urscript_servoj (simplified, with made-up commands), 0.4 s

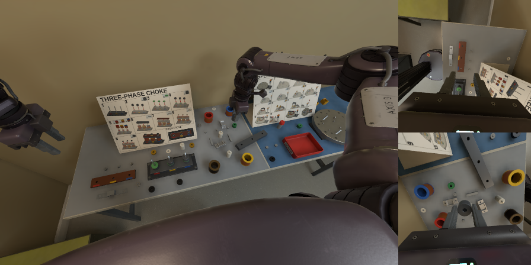R joints 97 44 -115 78 -71 8 44, 553 -308 157, 1 -1 -100, -99 17 -1, 31. L joints 136 61 -133 104 -84 19 35, 456 355 314, 0 0 -100, 100 -2 0, 41. Torso joints 870. Base. Camera 127 -17 710, 55 -14 -82, -24 -97 0
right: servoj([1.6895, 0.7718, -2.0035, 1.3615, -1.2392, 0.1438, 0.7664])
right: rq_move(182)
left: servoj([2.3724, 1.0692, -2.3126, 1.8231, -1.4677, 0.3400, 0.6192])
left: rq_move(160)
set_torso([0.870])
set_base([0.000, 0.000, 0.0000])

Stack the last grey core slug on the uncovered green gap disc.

right: servoj([1.7155, 0.7080, -1.9722, 1.6122, -1.2550, 0.0912, 1.1008])
right: rq_move(207)
left: servoj([2.3757, 1.0688, -2.3115, 1.8226, -1.4712, 0.3420, 0.6184])
set_torso([0.869])
set_base([0.000, 0.000, -0.0001])
